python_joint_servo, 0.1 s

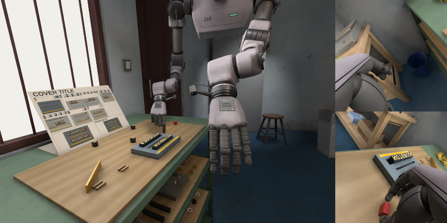R joints -37 8 108 15 -35 -14, 239 -287 38, 0 0 -100, 98 19 0, 14, tips 15 26 124, 22 67 126, 5 44 74, -11 41 66, -27 37 59. L joints 35 -18 41 152 42 -159, 622 -38 105, 0 0 -100, -100 0 0, 96, tips 15 12 123, 26 -105 124, 5 -106 125, -16 -106 122, -40 -102 103. Torso joints 678. Base. Camera 990 -59 292, -95 -25 -21, -24 97 -5
right.servo_j([-0.648, 0.134, 1.893, 0.269, -0.612, -0.247])
right.gripper.move(0.014)
right.move_thumb(0.015, 0.026, 0.124)
right.move_index(0.022, 0.067, 0.126)
right.move_middle(0.005, 0.044, 0.074)
right.move_ring(-0.011, 0.041, 0.066)
right.move_little(-0.027, 0.037, 0.059)
left.servo_j([0.605, -0.320, 0.713, 2.652, 0.732, -2.778])
left.gripper.move(0.096)
left.move_thumb(0.015, 0.012, 0.123)
left.move_index(0.026, -0.105, 0.124)
left.move_middle(0.005, -0.106, 0.125)
left.move_ring(-0.016, -0.106, 0.122)
left.move_little(-0.040, -0.102, 0.103)
torso.move(0.678)
base.move(0.000, 0.000, 0.000)

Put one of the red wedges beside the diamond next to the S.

right.servo_j([-0.645, 0.133, 1.886, 0.270, -0.608, -0.251])
right.gripper.move(0.009)
right.move_thumb(0.015, 0.030, 0.124)
right.move_index(0.022, 0.062, 0.126)
right.move_little(-0.027, 0.038, 0.059)
